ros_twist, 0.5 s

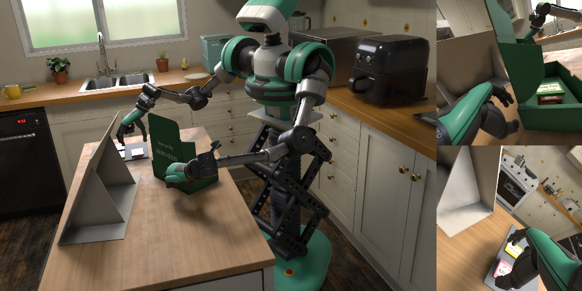R 564 -281 950, 1 1 -100, 95 -30 0, 76, tips 15 2 125, 24 92 126, 7 92 125, -10 40 66, -22 39 59. L 570 122 910, -15 -45 -88, -52 79 -31, 34, tips 15 -22 124, 23 -71 125, 7 -71 125, -10 -40 66, -21 -39 60. Base. Camera 1056 1147 1516, -49 -78 -39, -82 56 -8

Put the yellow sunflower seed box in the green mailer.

right_twist: {linear: {x: 0.087, y: -0.128, z: -0.039}, angular: {x: 0.00, y: 0.00, z: -0.09}}
right_gripper: {position: 0.075}
right_thumb: {thumb_x: 0.000, thumb_y: 0.000, thumb_z: 0.000}
right_index: {index_x: 0.000, index_y: 0.000, index_z: 0.000}
right_middle: {middle_x: 0.000, middle_y: 0.000, middle_z: 0.000}
right_ring: {ring_x: 0.000, ring_y: 0.000, ring_z: 0.000}
right_little: {little_x: 0.000, little_y: 0.000, little_z: 0.000}
left_twist: {linear: {x: 0.000, y: 0.000, z: 0.000}, angular: {x: 0.00, y: 0.00, z: 0.00}}
left_gripper: {position: 0.034}
left_thumb: {thumb_x: 0.000, thumb_y: 0.000, thumb_z: 0.000}
left_index: {index_x: 0.000, index_y: 0.000, index_z: 0.000}
left_middle: {middle_x: 0.000, middle_y: 0.000, middle_z: 0.000}
left_ring: {ring_x: 0.000, ring_y: 0.000, ring_z: 0.000}
left_little: {little_x: 0.000, little_y: 0.000, little_z: 0.000}
cmd_vel: {linear: {x: 0.000, y: 0.000}, angular: {z: 0.000}}
